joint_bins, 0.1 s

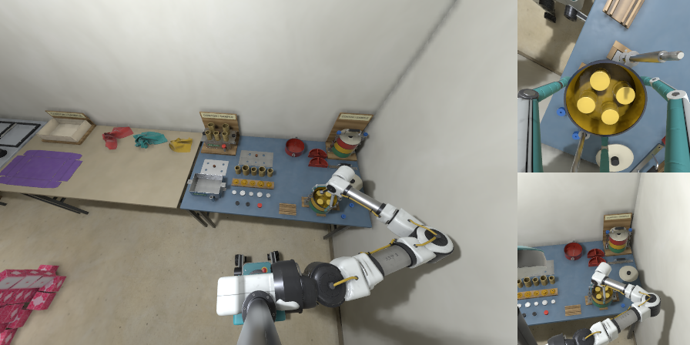R joints 97 82 -112 121 81 -76 49, 442 -449 97, 1 -1 -100, 99 -17 1, 144, tips 0 -76 200, 69 42 200, -67 42 200. Torso joints 394. Base. Head -4 59. Camera 58 -16 1103, 51 -3 -86, -7 -100 -1

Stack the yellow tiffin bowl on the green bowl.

128 128 128 128 128 128 128 213 128 128 128 128 129 128 128 129 128 128 128 128 128 128 128
